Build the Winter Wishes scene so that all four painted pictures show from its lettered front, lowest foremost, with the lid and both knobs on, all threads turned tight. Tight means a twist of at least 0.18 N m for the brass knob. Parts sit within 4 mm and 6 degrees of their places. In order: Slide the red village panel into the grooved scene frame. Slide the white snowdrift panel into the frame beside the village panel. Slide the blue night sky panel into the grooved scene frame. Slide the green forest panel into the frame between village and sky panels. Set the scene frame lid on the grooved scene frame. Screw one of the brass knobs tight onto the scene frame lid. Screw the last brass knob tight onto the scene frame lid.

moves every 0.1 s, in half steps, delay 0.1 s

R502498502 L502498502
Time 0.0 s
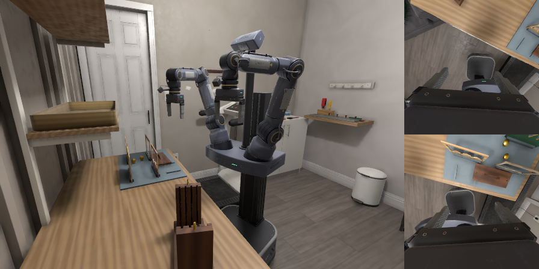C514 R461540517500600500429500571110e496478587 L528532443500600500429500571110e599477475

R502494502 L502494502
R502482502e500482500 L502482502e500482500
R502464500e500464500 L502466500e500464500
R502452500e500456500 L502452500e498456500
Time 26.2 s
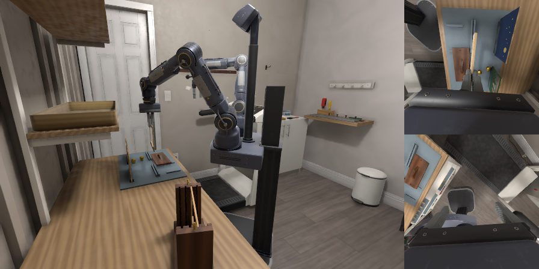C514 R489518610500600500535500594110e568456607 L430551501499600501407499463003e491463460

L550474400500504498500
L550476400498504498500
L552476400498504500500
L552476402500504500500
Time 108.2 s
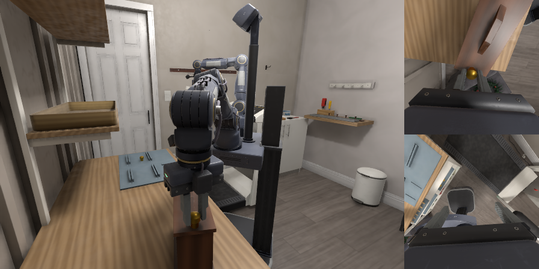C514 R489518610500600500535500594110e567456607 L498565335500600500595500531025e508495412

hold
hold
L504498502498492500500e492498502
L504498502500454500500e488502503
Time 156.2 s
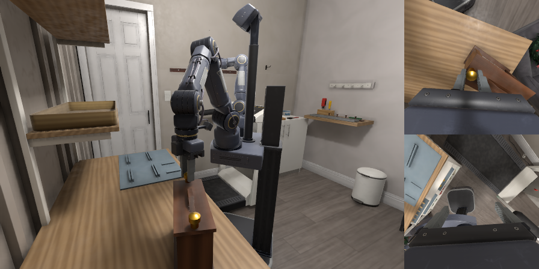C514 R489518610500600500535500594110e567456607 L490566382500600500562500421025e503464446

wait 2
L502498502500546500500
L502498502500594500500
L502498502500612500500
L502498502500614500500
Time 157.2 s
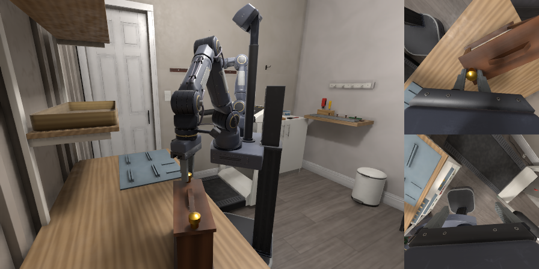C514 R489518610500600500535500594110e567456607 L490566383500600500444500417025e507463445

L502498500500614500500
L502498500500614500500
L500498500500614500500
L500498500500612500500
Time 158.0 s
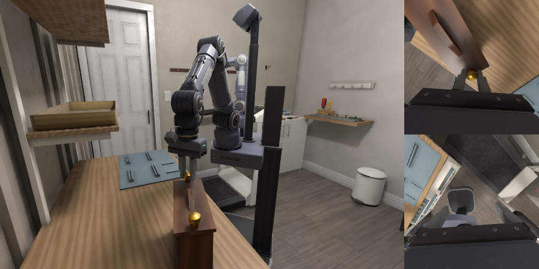C514 R489518610500600500535500594110e567456607 L490566383500600500423500564025e510463444

L500498500500614500500
L500498500500612500500
L500498500500614500500
L500498500500614500500
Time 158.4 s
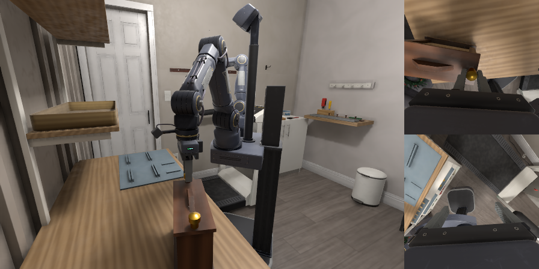C514 R489518610500600500535500594110e567456607 L490566382500600500495500600025e511463443

L500498502500614500500
L500498502500612500500
L500498502500616500500
L500498502500614500500
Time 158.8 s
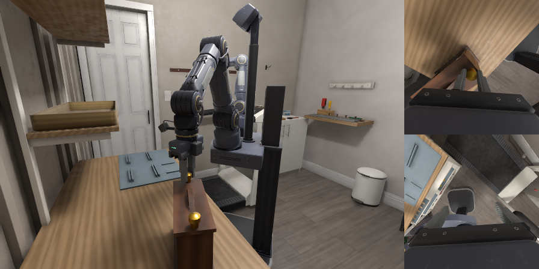C514 R489518610500600500535500594110e567456607 L490566382500600500571500571025e512463443

L500498502500614500500e514500497
L500498502500606500510
L502498502500568502509
L500498502500526500500
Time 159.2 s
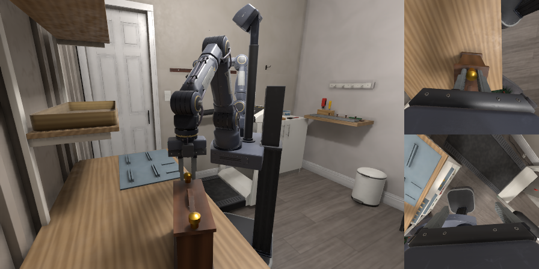C514 R489518610500600500535500594110e567456607 L490566382500600500600500500025e514463442

L500498502500504500500
hold
hold
L504498500500492500500
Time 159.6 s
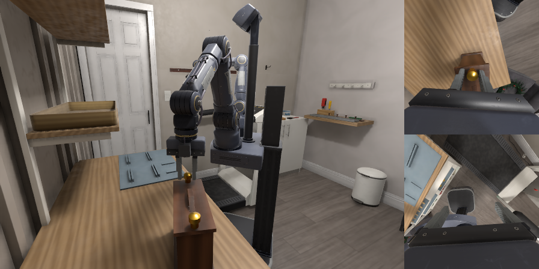C514 R489518610500600500535500594110e567456607 L490566383500600500600500495034e514463442

L504498500500454500500
L502498500500414500500
L502500502500394500500
L502500502500390500500
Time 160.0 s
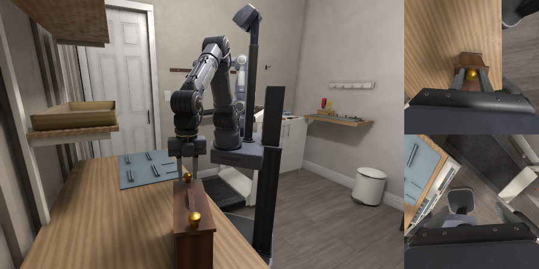C514 R489518610500600500535500594110e567456607 L490566382500600500593500536034e513463442

L502498500500390500500
L502498500500390500500
L502498502500388500500
L502500502500392500500
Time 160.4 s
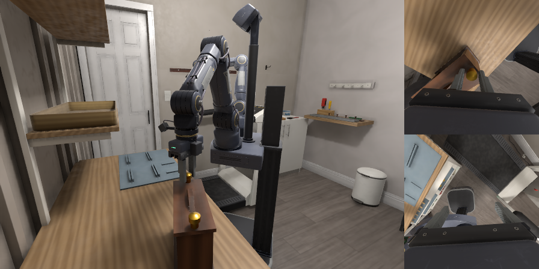C514 R489518610500600500535500594110e567456607 L490566382500600500537500593034e512463443

L502498500500390500500
L502498500500390500500
L502498500500390500500
L502500502500390500500
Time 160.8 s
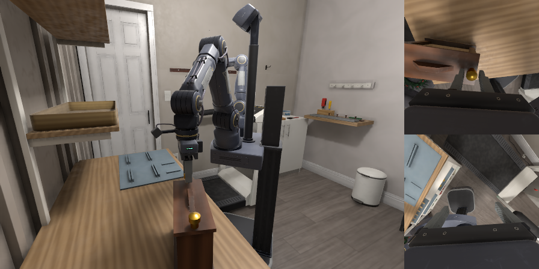C514 R489518610500600500535500594110e568456607 L490566382500600500459500591034e510463444

L502500502500390500500
L502498500500392500500
L502498500500392500500
L502498502500390500500
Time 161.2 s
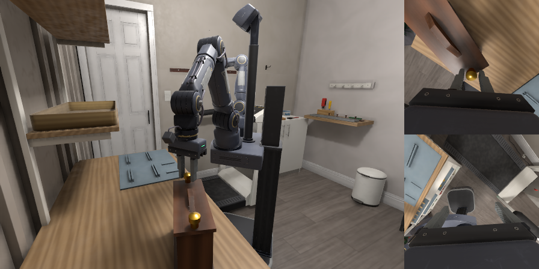C514 R489518610500600500535500594110e568456607 L490566382500600500406500533034e509463444

L502500502500390500500
L502498500500388500500
L500498500500390500500e498500500
L500498502500388500500
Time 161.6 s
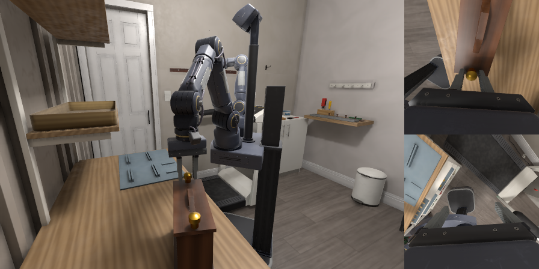C514 R489518610500600500535500594110e567456607 L490566382500600500411500454034e507463445

L504498500500392500500
L502498502500390502500
L502498500498390500500
L502498500498398500500
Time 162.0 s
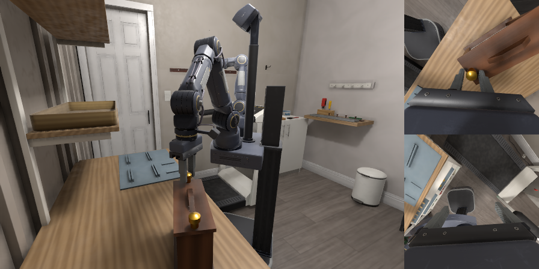C514 R489518610500600500535500594110e567456607 L490566383500600500472500404034e506463445

L502500500500436500500
L502500502500474500500
hold
L502498502500500500466
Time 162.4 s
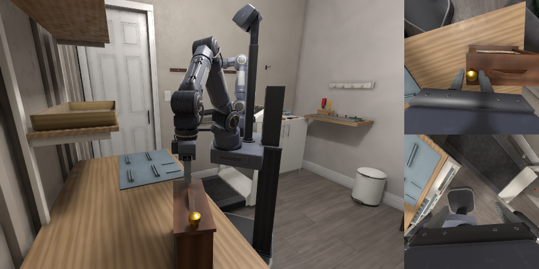C514 R489518610500600500535500594110e567456607 L490566382500600500511500401034e505464446

hold
hold
hold
hold
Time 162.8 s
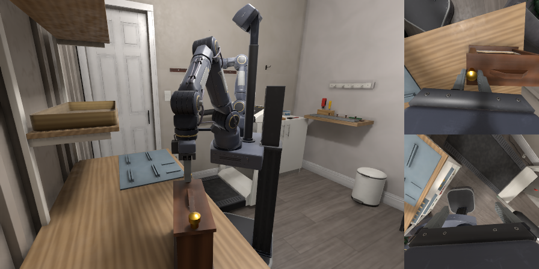C514 R489518610500600500535500594110e567456607 L490566382500600500511500401025e505464446

hold
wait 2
L502498502500544500500
L502498502500588500500
L502498500500606500500
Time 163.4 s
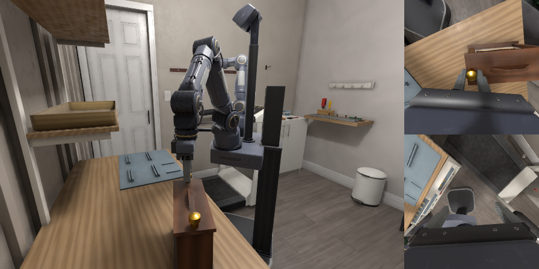C514 R489518610500600500535500594110e567456607 L490566382500600500481500402025e505463445

L502498500500610500500
L502498500500606500500
L502498500500606500500
L502498500500608500500
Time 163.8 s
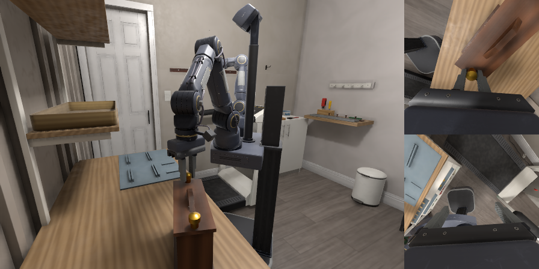C514 R489518610500600500535500594110e567456607 L490566383500600500417500445025e507463445

L502498500500608500500
L502498500500608500500
L500498500500610500500
L500498500500606500500
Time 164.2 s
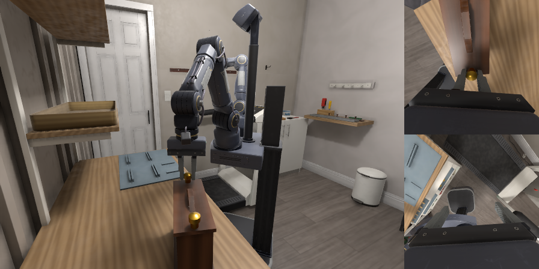C514 R489518610500600500535500594110e567456607 L490566383500600500402500521025e509463444

L500498500500606500500
L500498500500608500500
L500498500500606500500
L500498500500608500500
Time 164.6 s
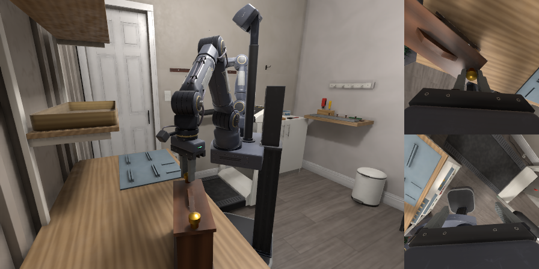C514 R489518610500600500535500594110e567456607 L490566383500600500445500584025e510463444

L500498500500608500500
L500498500500608500500
L500498500500606500500
L500498502500610500500
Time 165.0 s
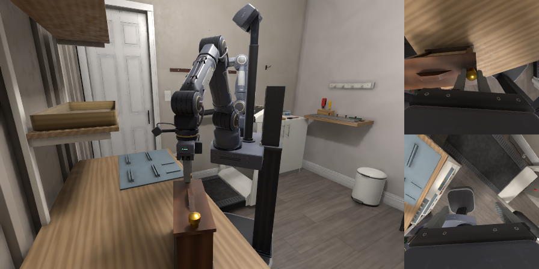C514 R489518610500600500535500594110e567456607 L490567382500600500522500598025e511463443

L500498502500604500500
L500498502500584500500
L500498502500568500500
L500498502500558500500
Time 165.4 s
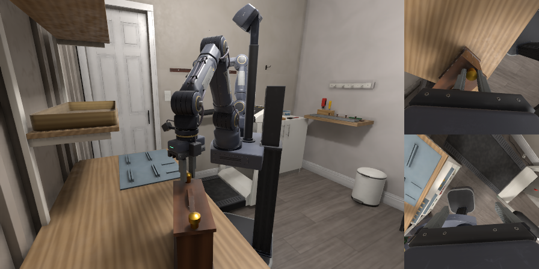C514 R489518610500600500535500594110e567456607 L490567383500600500575500566025e512463443

L502498500500552500500
L502498500500534500500
hold
hold
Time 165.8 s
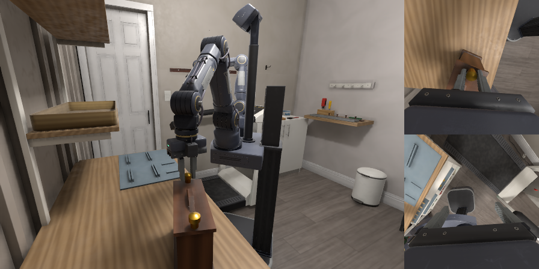C514 R489518610500600500535500594110e567456607 L490567383500600500589500546025e512463443

L502498500500502500519
hold
hold
hold
hold
